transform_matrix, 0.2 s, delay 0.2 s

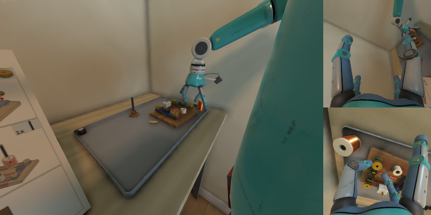R 320 -531 76, 7 -5 -100, 48 88 -1, 33, tips 0 -23 123, 92 0 112, 0 23 123, -91 0 112. L 339 -20 425, 28 -96 -7, -92 -25 -29, 126, tips 0 73 123, 73 0 123, 0 -73 123, -73 0 123. Base. Head -51 24. Camera 134 -72 251, 57 -71 -41, -78 -62 0
right matrix: -0.875 0.478 0.075 0.320 0.476 0.878 -0.048 -0.531 -0.089 -0.006 -0.996 0.076; gripper: 0.033; thumb: 0.000 -0.023 0.123; index: 0.092 0.000 0.112; middle: 0.000 0.023 0.123; ring: -0.091 0.000 0.112
left matrix: -0.265 -0.923 0.278 0.339 -0.147 -0.246 -0.958 -0.020 0.953 -0.294 -0.071 0.425; gripper: 0.126; thumb: 0.000 0.073 0.123; index: 0.073 0.000 0.123; middle: 0.000 -0.073 0.123; ring: -0.073 0.000 0.123
base: 0.000 0.000 0.000
head: -0.898 0.418

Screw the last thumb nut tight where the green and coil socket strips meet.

right matrix: -0.875 0.478 0.075 0.321 0.476 0.878 -0.047 -0.532 -0.088 -0.005 -0.996 0.098; gripper: 0.034; index: 0.096 0.000 0.108; ring: -0.095 0.000 0.109
left matrix: -0.265 -0.923 0.278 0.338 -0.147 -0.246 -0.958 -0.020 0.953 -0.295 -0.070 0.424
head: -0.896 0.416
